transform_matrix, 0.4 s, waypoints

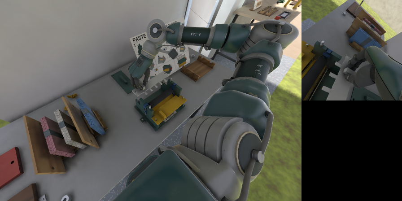R 391 -227 163, -2 0 -100, -1 100 0, 7, tips 15 35 124, 24 56 126, 7 57 125, -10 43 56, -22 42 51. Base. Head -39 57. Camera 105 -47 547, 43 -35 -84, -63 -77 0
matrix: -1.000 -0.008 -0.020 0.391 -0.008 1.000 -0.005 -0.227 0.020 -0.004 -1.000 0.163; gripper: 0.007; thumb: 0.015 0.035 0.124; index: 0.024 0.056 0.126; middle: 0.007 0.057 0.125; ring: -0.010 0.043 0.056; little: -0.022 0.042 0.051
base: 0.000 0.000 0.000
head: -0.685 0.989

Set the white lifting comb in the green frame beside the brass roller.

matrix: -1.000 -0.010 -0.027 0.386 -0.010 1.000 -0.009 -0.226 0.027 -0.009 -1.000 0.119; gripper: 0.000; thumb: 0.018 0.050 0.119; index: 0.022 0.048 0.123; middle: 0.006 0.052 0.123; ring: -0.011 0.042 0.056; little: -0.021 0.042 0.051
